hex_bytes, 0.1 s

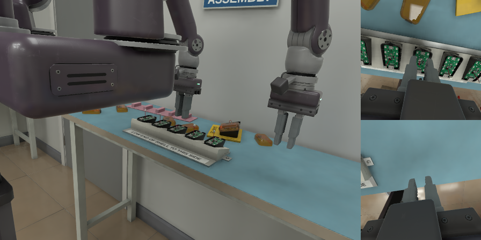R 257 186 503, -1 100 0, 79 1 -61, 18. L 22 212 761, -5 100 -5, 79 0 -61, 18. Base. Camera 302, 2 30 96, 100 -8 0

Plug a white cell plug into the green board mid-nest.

800800800800800800CE97DF7F67EC78B914804CEF800800800
